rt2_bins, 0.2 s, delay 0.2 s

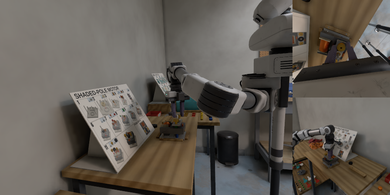R 587 -9 99, 1 0 -100, -83 -56 -1, 31. Base. Camera 470 806 304, 32 -94 -13, -95 -31 -7

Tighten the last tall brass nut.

0 128 128 129 128 128 186 182 128 128 128
